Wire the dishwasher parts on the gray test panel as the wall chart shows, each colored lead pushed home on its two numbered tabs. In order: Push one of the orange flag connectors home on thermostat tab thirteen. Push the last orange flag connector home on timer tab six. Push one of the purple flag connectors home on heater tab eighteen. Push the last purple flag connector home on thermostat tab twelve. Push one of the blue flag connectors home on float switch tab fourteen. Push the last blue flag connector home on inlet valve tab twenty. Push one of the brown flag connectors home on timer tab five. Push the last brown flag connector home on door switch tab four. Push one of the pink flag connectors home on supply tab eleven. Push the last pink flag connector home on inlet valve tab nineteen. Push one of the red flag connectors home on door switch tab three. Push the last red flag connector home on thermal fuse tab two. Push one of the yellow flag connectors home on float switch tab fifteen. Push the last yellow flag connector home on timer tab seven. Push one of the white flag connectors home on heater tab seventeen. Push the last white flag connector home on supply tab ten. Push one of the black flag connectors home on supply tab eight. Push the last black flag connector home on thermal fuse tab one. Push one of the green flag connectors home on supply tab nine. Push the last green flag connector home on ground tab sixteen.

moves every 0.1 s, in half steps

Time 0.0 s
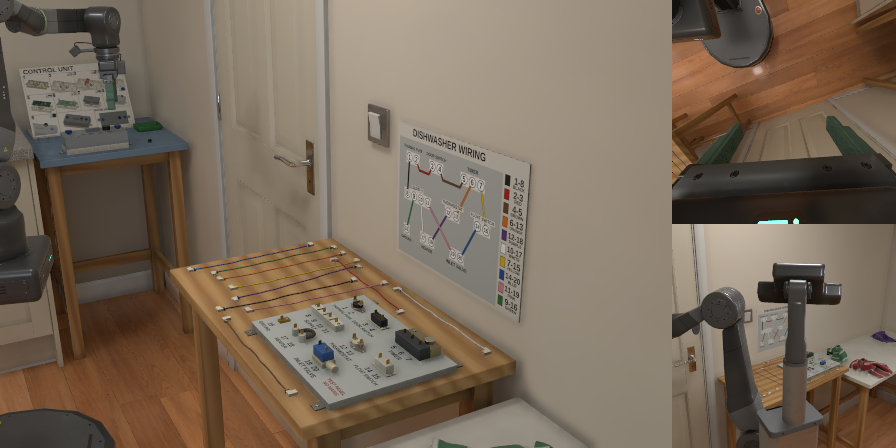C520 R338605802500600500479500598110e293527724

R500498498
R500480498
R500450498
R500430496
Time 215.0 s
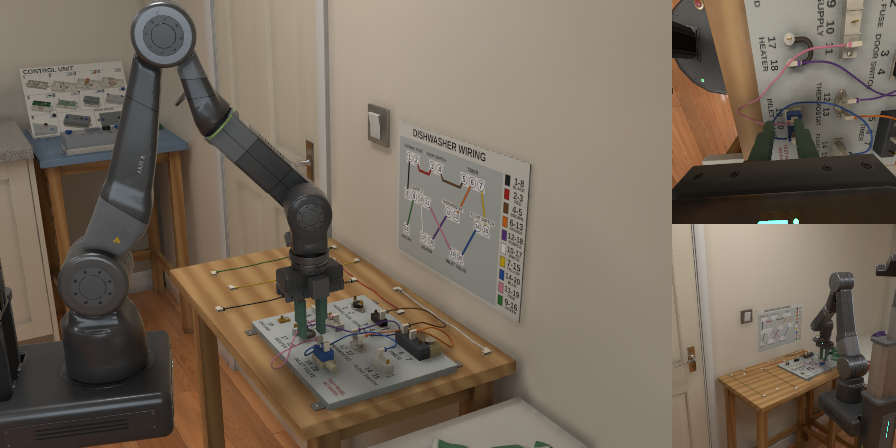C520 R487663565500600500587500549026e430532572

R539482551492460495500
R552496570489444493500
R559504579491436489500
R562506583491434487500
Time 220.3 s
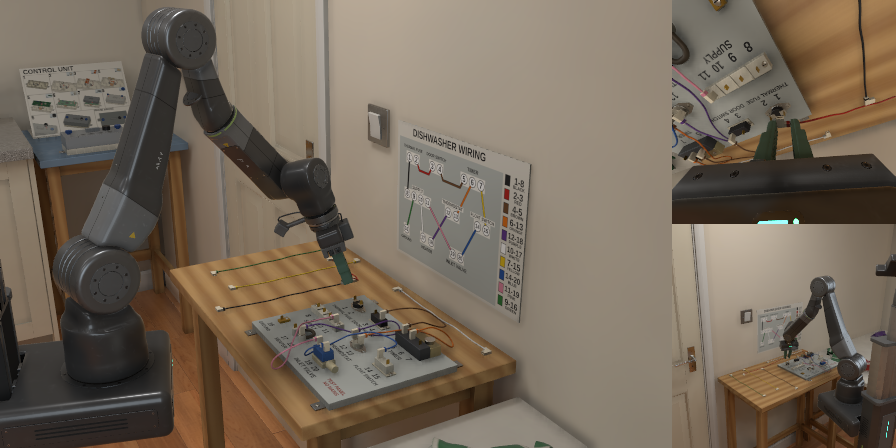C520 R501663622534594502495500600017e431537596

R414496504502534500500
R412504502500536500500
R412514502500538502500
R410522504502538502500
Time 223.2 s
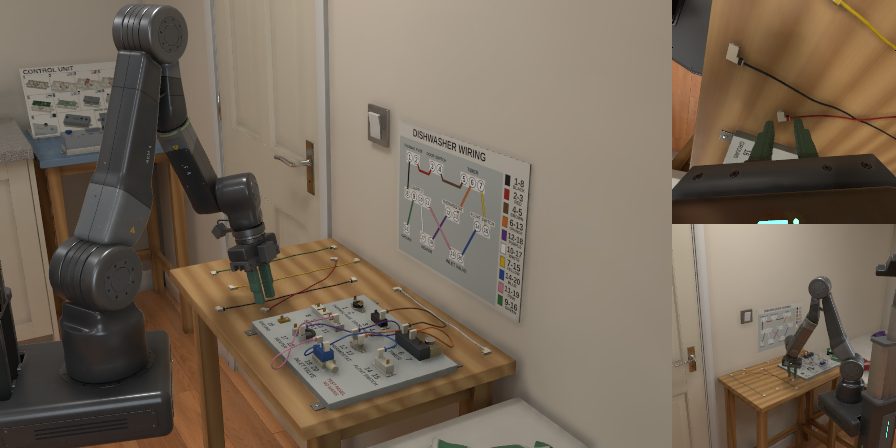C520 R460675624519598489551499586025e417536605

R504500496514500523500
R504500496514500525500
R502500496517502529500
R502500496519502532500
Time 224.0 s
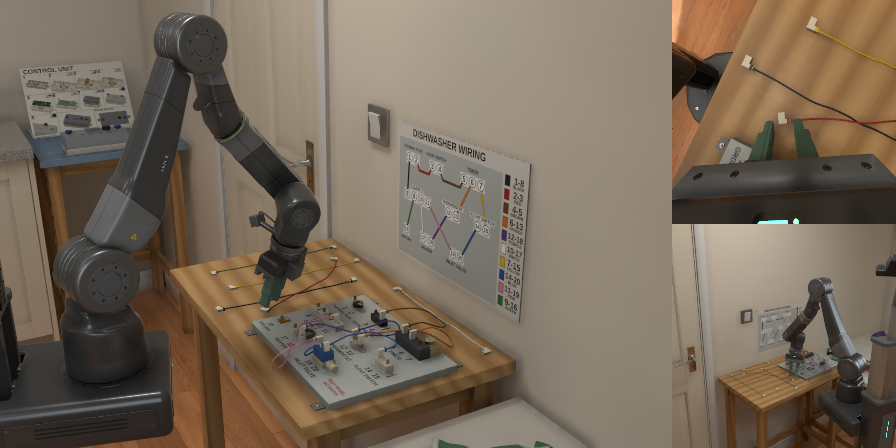C520 R462675623466592521552500585025e436539597

R506500495528500544500
R502498496523502534500
R502498496516502525500
R498500498507500515500
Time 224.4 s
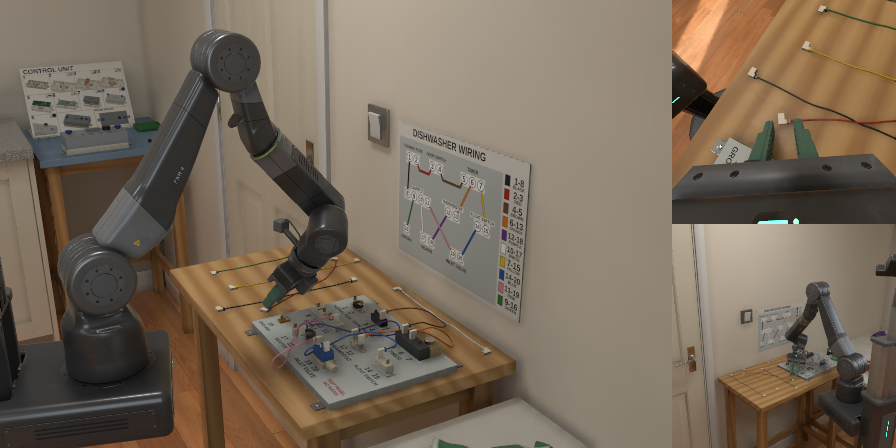C520 R463675622447578534553499585025e450546595

hold
hold
R498498498
R498500498
R494506503
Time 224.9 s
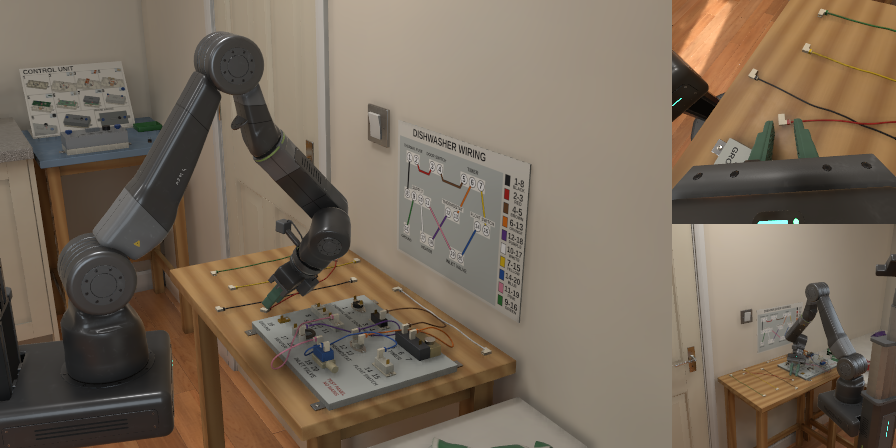C520 R463675622445576534553500585025e452547595

R488514505
R486514505
R488512503
R492508503
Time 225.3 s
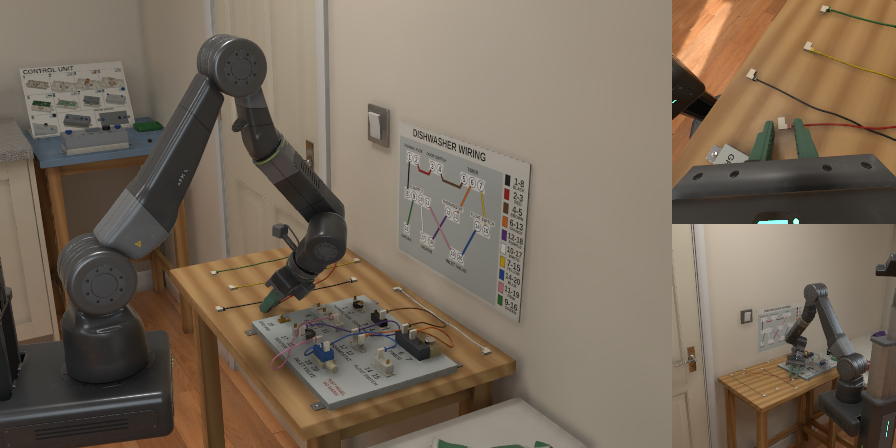C520 R461678623445576534553500585025e453549597

R494506503
hold
hold
R498498498500500498475
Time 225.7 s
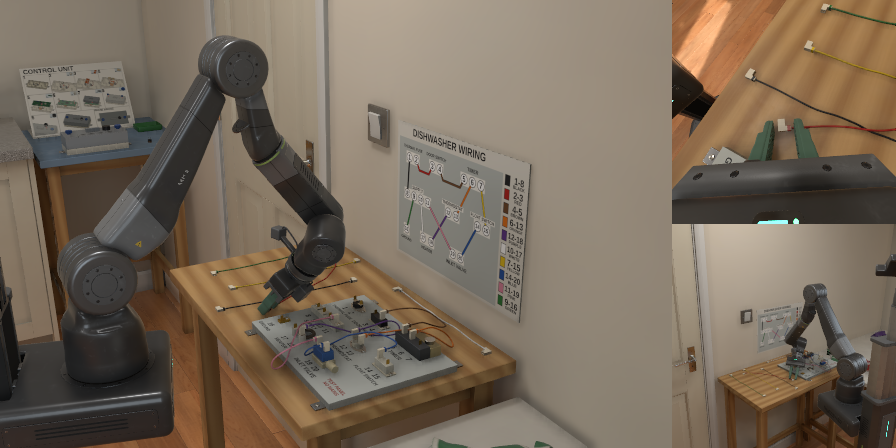C520 R460679624445576534553500585025e453549598

hold
hold
hold
hold
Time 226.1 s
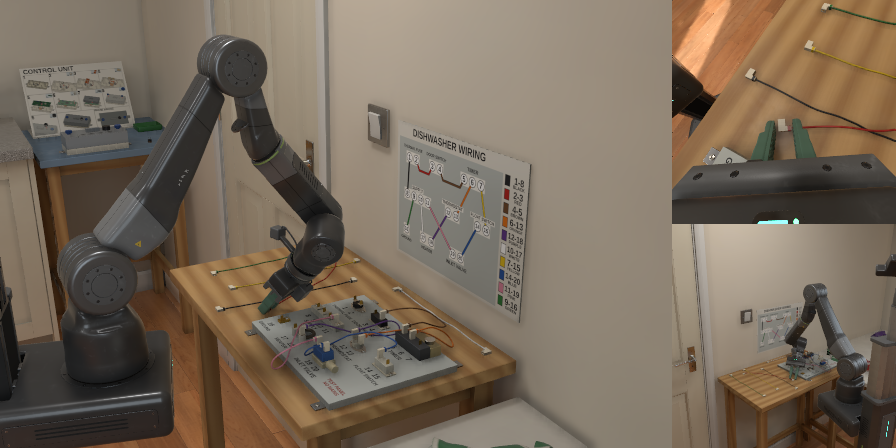C520 R460679624446577534553500585021e453549597

hold
hold
hold
R500478504
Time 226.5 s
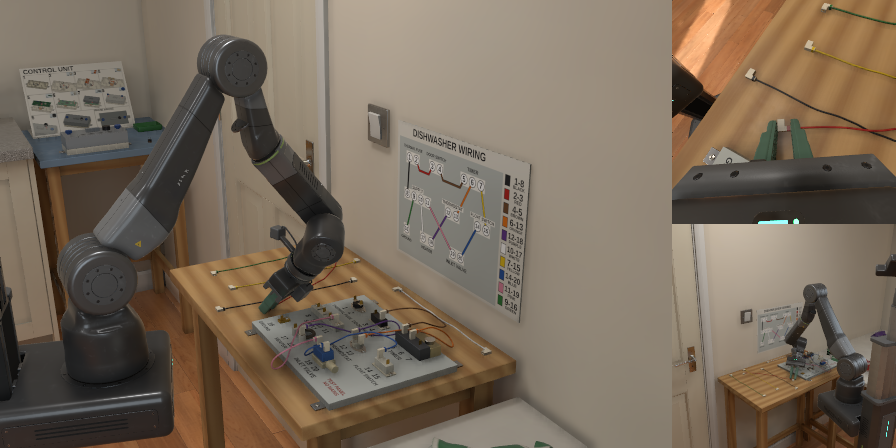C520 R460679624446577534553500585017e453549597

R505454508
R509434515497496494500
R514420523491494487500
R523406534484490473500
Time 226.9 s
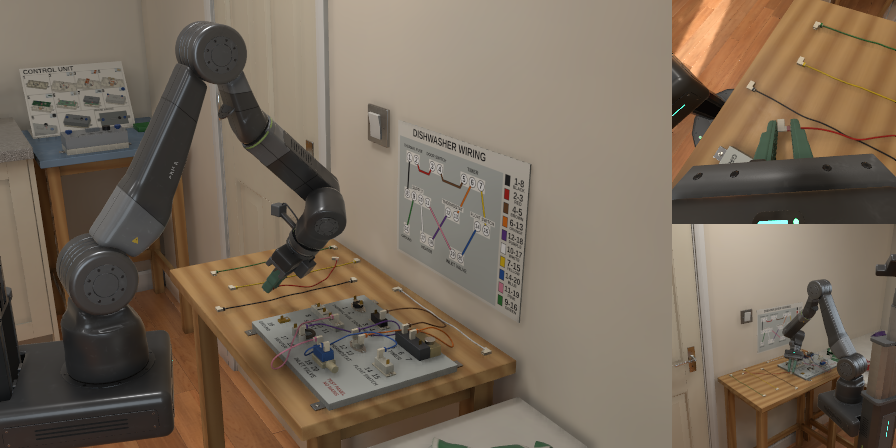C520 R462669627448579531551500586017e442541595

R532398541478486460500
R534396545478484454500
R536396547478482452500
R536394545480482452500
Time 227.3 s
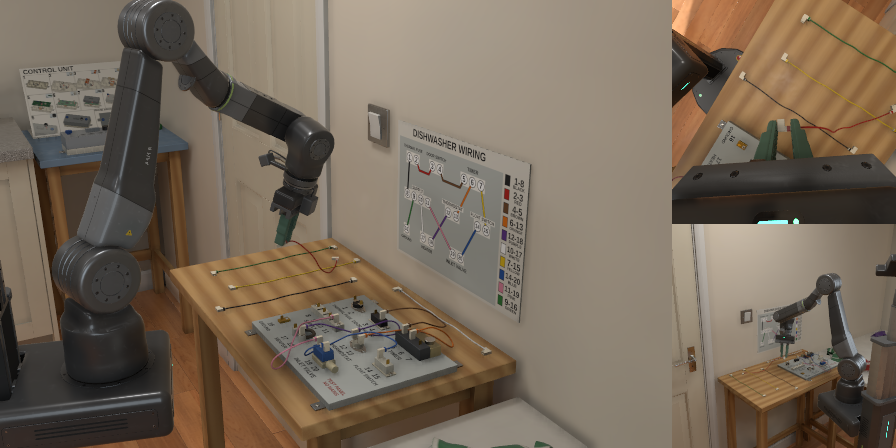C520 R470644637476596510540500592017e421532591

R536394545482484451500
R538396545483484449500
R540396543483482447500
R541396531485480445500
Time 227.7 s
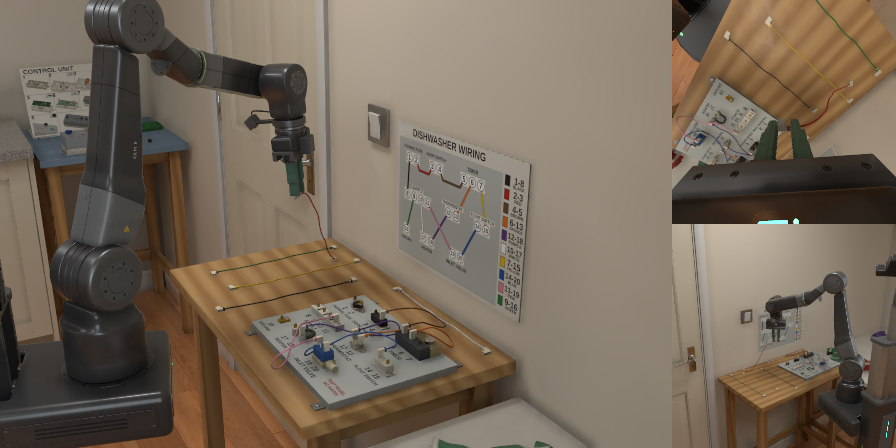C520 R478620647513599496528500596017e410529589

R543400508487478443500
R543422464489478447500
R539448424492478455500
R530476405495482466500
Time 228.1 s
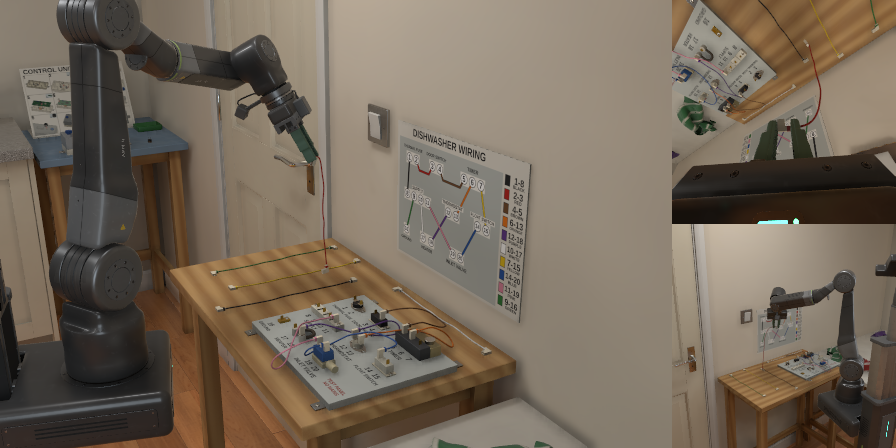C520 R486604644547588494514500599017e401526578

R520496408498486478500
R514504427499490486500
R509504445499492490500
R505502469
